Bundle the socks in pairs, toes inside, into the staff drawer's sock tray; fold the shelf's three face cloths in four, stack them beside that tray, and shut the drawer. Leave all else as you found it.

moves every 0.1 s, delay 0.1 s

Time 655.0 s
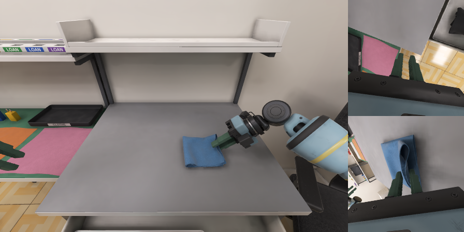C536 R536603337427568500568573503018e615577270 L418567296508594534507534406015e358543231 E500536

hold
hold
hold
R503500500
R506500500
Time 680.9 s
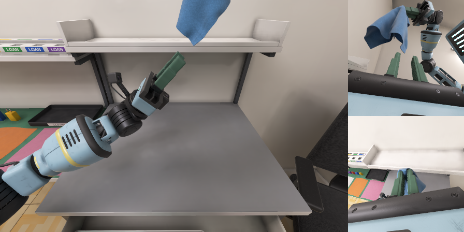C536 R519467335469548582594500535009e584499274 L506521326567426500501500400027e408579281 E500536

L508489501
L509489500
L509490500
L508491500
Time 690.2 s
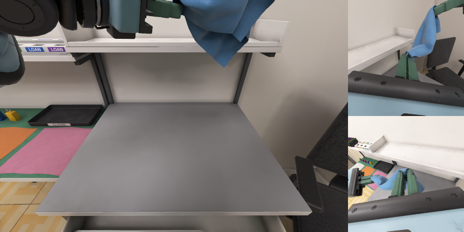C536 R538483332445539574580500560009e611523274 L503502329577510563559526424002e395533279 E500536

R499513499501497501500 L495494501506499513500
R499513499501497501500 L495494500505499513500
R499513499501497501500 L495494500505499513500
R499514499501497501500 L495494501506500513500
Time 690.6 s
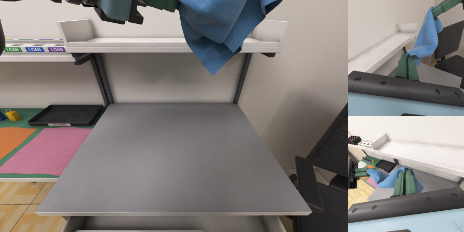C536 R537489332441537572578500563003e615529273 L501499330574520565553543427002e395526277 E500536

R498515499501497501500 L495494502506500513500
R498516499501498501500 L495494501505499513500
R498516499501498501500 L495493500505499513500e503484495
R497516498501497501500 L495493500506499513500e503483494
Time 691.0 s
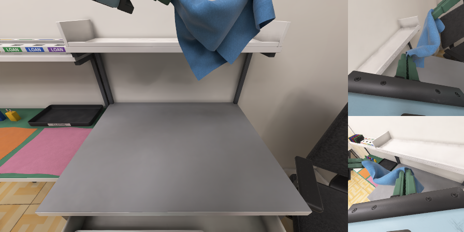C536 R537495331438535570575501566003e617534273 L499496330568528567543558431002e397520276 E500536

R497516499501497501500 L495494501506499512500
R497517499501497501500 L495494501506500513500
R496517499501497501500 L495494502505500513500
R495517499501497501500 L496494501505499513500
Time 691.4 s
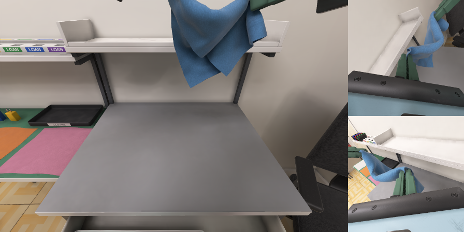C536 R536502331435533568572501569003e620540272 L496494330562535571531571437002e398514274 E500536

R496517499501497500500 L496494501505499512500e507493500
R496516499501498500500 L497495501505499510500e508499504
R496512500501498501500 L497496501504499508500
R497509500 L498497501503500506500
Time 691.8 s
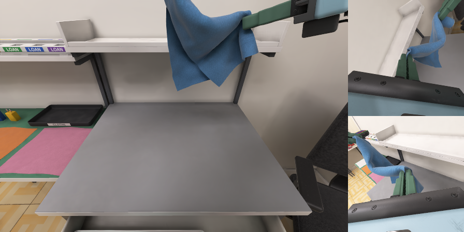C536 R534509330432531566570500572003e622546270 L495491331554540574519580443002e401511274 E500536

R499505500 L499498500502500504500
hold
L500500500500500500500
hold
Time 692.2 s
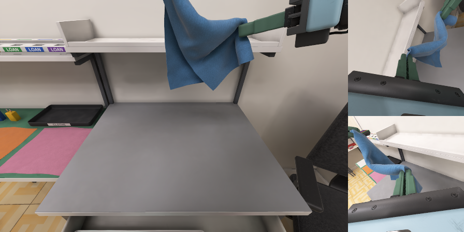C536 R533512330431530565569500573003e622548270 L494490331551541575514583446002e403510274 E500536

hold
hold
hold
hold
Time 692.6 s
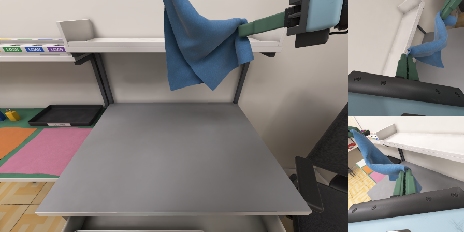C536 R533512330431530565569500573003e622548270 L494490331552541575514583446002e403510274 E500536

hold
hold
hold
hold
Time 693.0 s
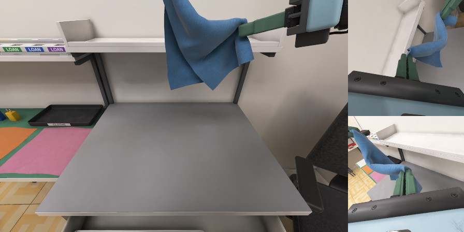C536 R533512330431530565569500573003e622548270 L494490331552541575514583446002e403510274 E500536

R500500500500500500532
hold
hold
hold
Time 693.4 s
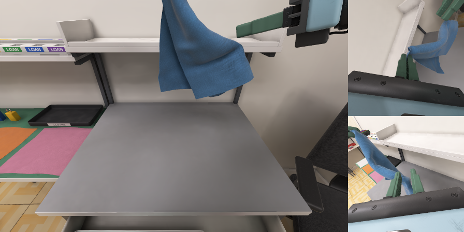C536 R533512330431530565569500573030e622548270 L494490331552541575514583446002e403510274 E500536

hold
hold
hold
hold
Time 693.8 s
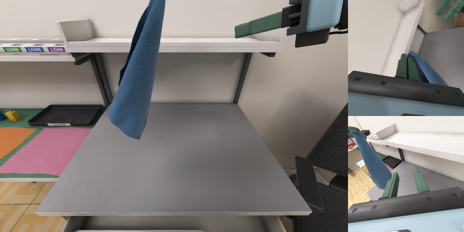C536 R533512330431530565569500573035e622548270 L494490331552541575514583446002e403510274 E500536

hold
hold
hold
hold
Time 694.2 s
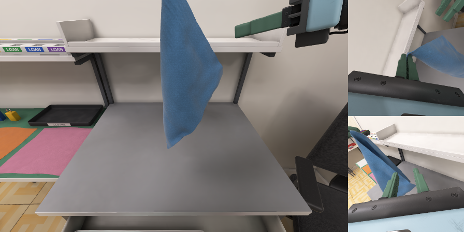C536 R533512330431530565569500573035e622548270 L494490331552541575514583446002e403510274 E500536

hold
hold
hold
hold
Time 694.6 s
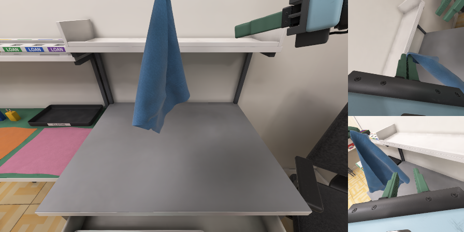C536 R533512330431530565569500573035e622548270 L494490331552541575514583446002e403510274 E500536

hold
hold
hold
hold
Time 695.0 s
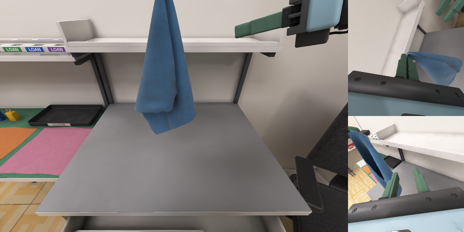C536 R533512330431530565569500573035e622548270 L494490331552541575514583446002e403510274 E500536

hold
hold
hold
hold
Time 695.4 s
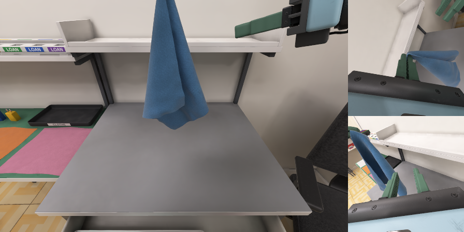C536 R533512330431530565569500573035e622548270 L494490331552541575514583446002e403510274 E500536

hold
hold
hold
R503501498 L500499500501501502500
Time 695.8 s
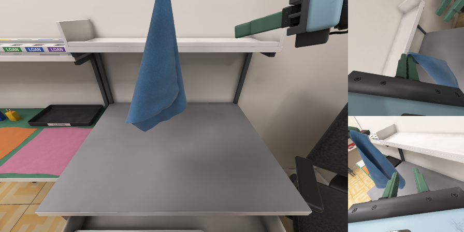C536 R533512330431530565569500573035e622548270 L494490331552541575514583446002e403510274 E500536

R506502497 L500498501502501505500
R509503496501499501500 L501496501503502508500e507499503
R511504495502499502500 L501495501504502509500e511500506
R513505494502499502500 L501495501505502511500
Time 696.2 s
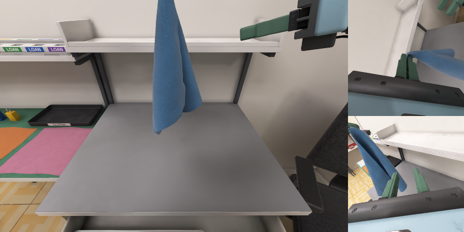C536 R536513329430529565568500573035e624549268 L494489331550543575506585448002e404509274 E500536

R513506493 L501494502505502512500
R513506493501499501500 L501494501505503512500e510496502
R512506493502499501500e513505483 L501494501505503512500e511501505
R511507494501498502500 L500495502505503512500
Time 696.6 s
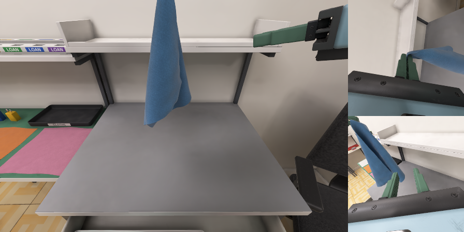C536 R542515326429526565567500574035e630552262 L495487332545545577489588455002e408508275 E500536

R510507494501499502500 L501495502506503512500
R508507493501499501500 L501495501506502512500e509496501
R507506493502499501500 L501495501505502512500e512499504
R507507494502499501500 L501496502505503512500
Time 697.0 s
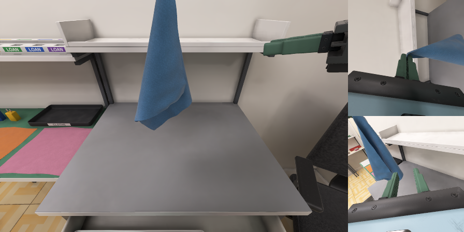C536 R546518323427523564566500575035e634554255 L495485332540546579471588463002e412506276 E500536

R506508495501499502500 L501496502505503513500
R505507495501499502500 L500495501505503513500e508497500
R504507494501498501500 L500496501505503512500e510501504
R503508495502498501500 L501497501505502512500
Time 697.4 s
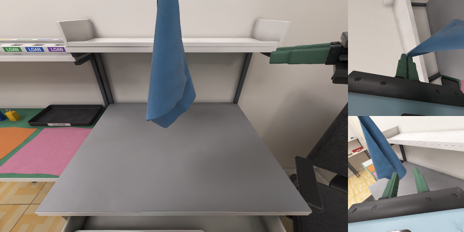C536 R548521321426520564565500576035e638556249 L495483333535548581453583471002e416505277 E500536

R502508496502499502500 L500497502506502512500
R501508495501499502500 L501498501505503512500
R500508495501499502500 L501497500504504512500e507499501
R500509495502499502500 L501497500504504513500e509502503
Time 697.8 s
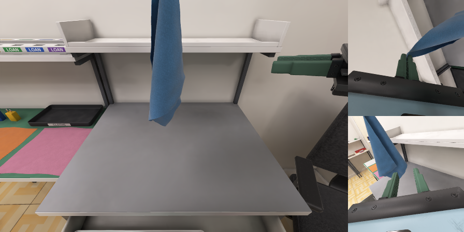C536 R549525319424517563564500577035e640558244 L496482334529547583438576479002e419504277 E500536

R499509495502498502500 L501498501504504513500
R497508496502498503500 L501498501503504512500e508500502
R496508496502498503500 L500498501503504512500e510502504
R495510495502499502500 L500499501503504513500
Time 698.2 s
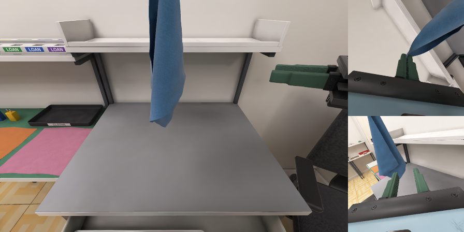C536 R548528317422512561562500579035e642559239 L496481334525548584424563487002e423504278 E500536

R495510495502499502500 L501499501504504513500
R493510495502498502500 L501498501504504512500e506499501
R492510496502498503500 L501498501503504512500e508503503
R491510496502498503500 L500499501503504513500
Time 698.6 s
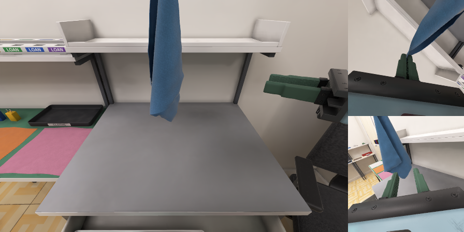C536 R546532315420507560560500580035e643561236 L496480334521548585413548494002e426504278 E500536

R491510496502499502500 L501499501503504513500e508502502
R490510496502499502500 L500498500503504512500
R489511496502498503500 L501499501503505512500e506502502
R489510496 L501499501503504512500
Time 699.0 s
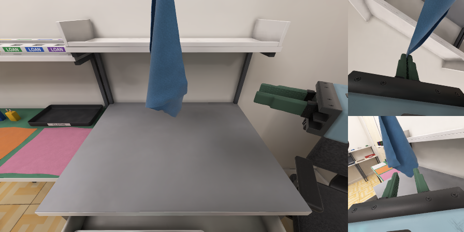C536 R542537313419502558558500581035e643563236 L496479335517548586405531502002e429504279 E500536

R489509497501499502500 L501500501503503510500e505502502
R490507497502499502500 L500499500503503508500
R493506498 L500500500502502506500e503503502
L500499500501501503500
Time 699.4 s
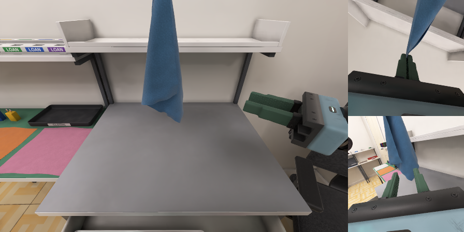C536 R537540311418499557557500582035e641567237 L497479335515547587402517508002e431505280 E500536

R499500500
hold
hold
hold
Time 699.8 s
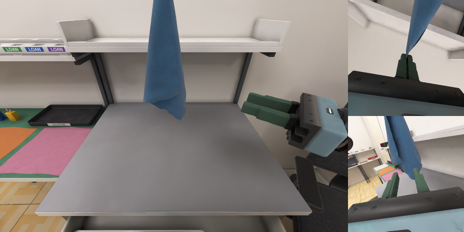C536 R537540311418499557557500582035e641568238 L497479335515547587402516508002e431505280 E500536

hold
hold
hold
hold
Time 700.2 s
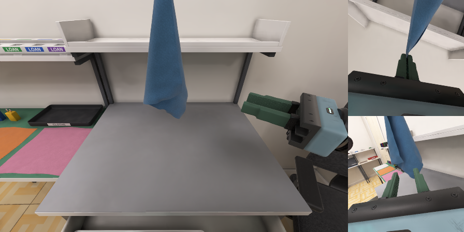C536 R537540311418499557557500582035e641568238 L497479335515547587402516508002e431505280 E500536

hold
hold
hold
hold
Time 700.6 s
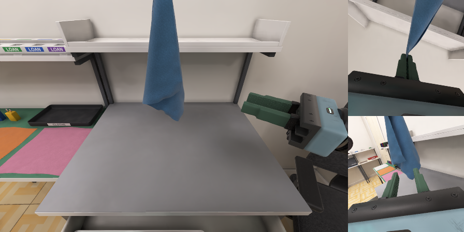C536 R537540311418499557557500582035e641568237 L497479335515547587402516508002e431505280 E500536

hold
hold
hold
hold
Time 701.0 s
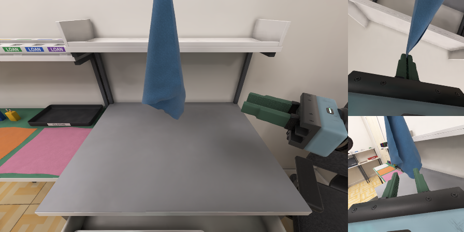C536 R537540311418499557557500582035e641568237 L497479335515547587402516508002e431505280 E500536

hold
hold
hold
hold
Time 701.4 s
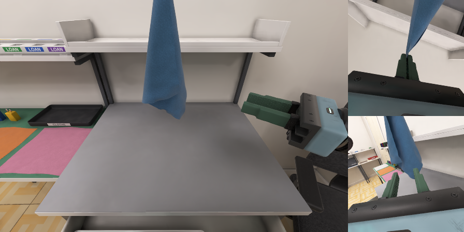C536 R537540311418499557557500582035e641568237 L497479335515547587402516508002e431505280 E500536

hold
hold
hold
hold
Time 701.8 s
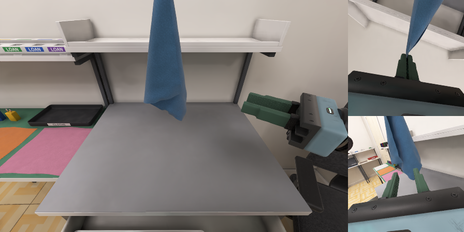C536 R537540311418499557557500582035e641568237 L497479335515547587402516508002e431505280 E500536

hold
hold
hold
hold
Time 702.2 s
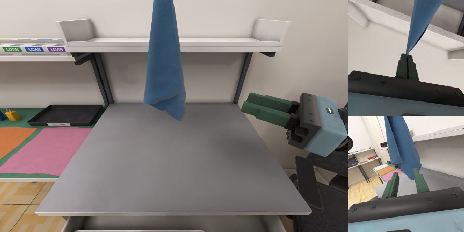C536 R537540311418499557557500582035e641568237 L497479335515547587402516508002e431505280 E500536

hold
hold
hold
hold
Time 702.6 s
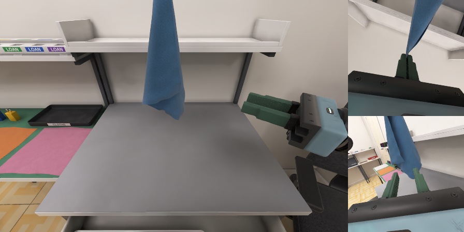C536 R537540311418499557557500582035e641568237 L497479335515547587402516508002e431505280 E500536

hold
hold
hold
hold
R498500500500499500500 L499500500499502500500
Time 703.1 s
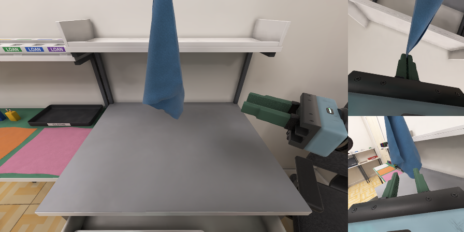C536 R537540311418499557557500582035e641568237 L497479335515547587402516508002e431505280 E500536

R497501501 L499500500498503500500
R495501502500498500500 L498500501498504499500
R493500502500497500500 L498500501498506499500
R492500502500497500500 L497500500497507499500
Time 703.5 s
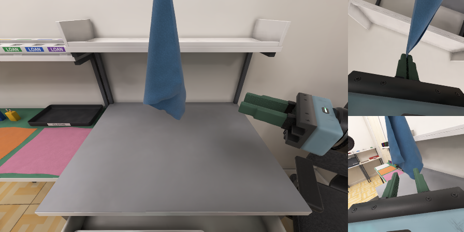C536 R535540312416499555555500584035e640568239 L496479335519549585402517513002e430506280 E500536

R492501502500497500497 L497500500496508498500
R492501502500497501500 L497499500496508498500
R491501502500497501500 L497499501497508498500
R491500502500497500500 L497500501497508498500
